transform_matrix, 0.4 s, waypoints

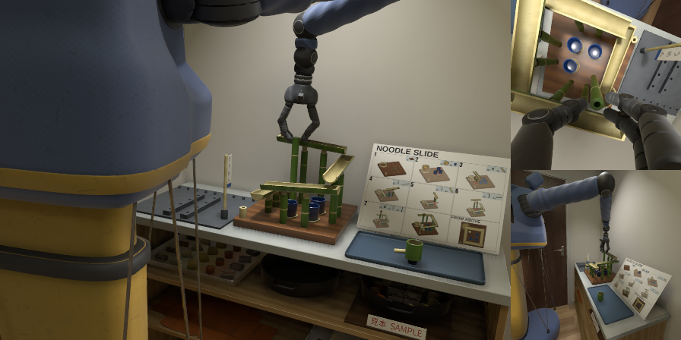R 759 -291 1086, 5 6 -100, -5 100 6, 28, tips 0 -26 177, 15 25 178, -15 24 178. Base. Camera -751 -500 1341, 94 22 -24, 23 -97 3
matrix: -0.997 -0.049 0.054 0.759 -0.046 0.997 0.061 -0.291 -0.057 0.058 -0.997 1.086; gripper: 0.028; thumb: 0.000 -0.026 0.177; index: 0.015 0.025 0.178; middle: -0.015 0.024 0.178
base: 0.000 0.000 0.000

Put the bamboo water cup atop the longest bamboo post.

matrix: -0.972 0.228 0.056 0.719 0.230 0.972 0.039 -0.341 -0.045 0.050 -0.998 1.116; gripper: 0.052; thumb: 0.000 -0.038 0.177; index: 0.015 0.037 0.178; middle: -0.015 0.036 0.178
